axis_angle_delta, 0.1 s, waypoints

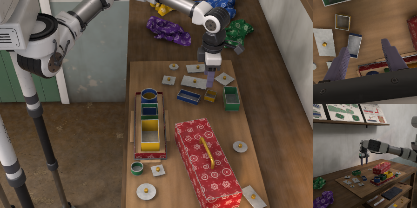R 755 94 160, -1 0 -100, -2 -100 0, 57. Base. Camera 553 -949 1037, 2 72 -69, 100 -2 0

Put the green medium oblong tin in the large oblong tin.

position: 9.1 2.8 -2.1; rotation: -0.07 -0.28 0.96 1.1
